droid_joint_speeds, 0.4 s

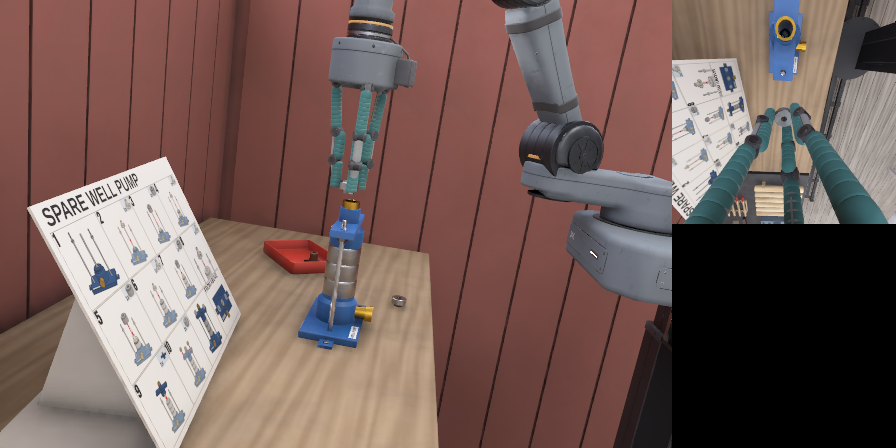R joints 0 -28 22 85 -25 87 -133, 546 176 281, 0 0 -100, -70 -72 0, 28. Torso joints 801. Base. Camera 461 1018 410, 11 -97 -23, -98 -14 13

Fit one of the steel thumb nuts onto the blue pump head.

[0.25, -0.04, -0.10, 0.21, 0.05, -0.16, -0.57, 0.82, 0.000, 0.000, 0.000, 0.000]
